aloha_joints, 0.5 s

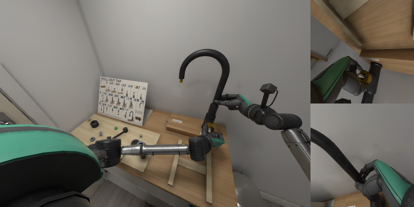R joints 43 18 -31 92 46 -44 65, 629 23 1034, 15 90 -40, 99 -16 1, 19, tips 23 31 123, 23 66 125, 6 64 125, -10 43 56, -22 42 51. L joints 37 27 -61 107 -10 -55 -70, 560 19 902, 98 17 -1, -12 70 71, 22, tips 15 -21 124, 14 -72 125, 6 -44 67, -10 -40 60, -21 -40 55. Torso joints 270. Base. Head 32 31. Camera 118 47 1340, 67 46 -59, 53 -84 -5
[0.646, 0.475, -1.073, 1.872, -0.181, -0.957, -1.221, 0.23, 0.015, -0.021, 0.124, 0.014, -0.072, 0.125, 0.006, -0.044, 0.067, -0.010, -0.040, 0.060, -0.021, -0.040, 0.055, 0.753, 0.322, -0.548, 1.607, 0.805, -0.759, 1.130, 0.20, 0.023, 0.031, 0.123, 0.023, 0.066, 0.125, 0.006, 0.064, 0.125, -0.010, 0.043, 0.056, -0.022, 0.042, 0.051, 0.270, 0.000, 0.000, 0.000, 0.566, 0.547]

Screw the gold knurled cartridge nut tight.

[0.843, 0.339, -1.234, 1.748, -0.081, -1.398, -1.613, 0.07, 0.015, -0.040, 0.119, 0.017, -0.052, 0.120, 0.006, -0.045, 0.063, -0.010, -0.042, 0.056, -0.021, -0.041, 0.051, 0.757, 0.317, -0.549, 1.601, 0.803, -0.763, 1.136, 0.04, 0.026, 0.066, 0.106, 0.020, 0.047, 0.119, 0.006, 0.047, 0.117, -0.010, 0.043, 0.056, -0.021, 0.042, 0.051, 0.271, 0.000, 0.000, 0.000, 0.566, 0.547]
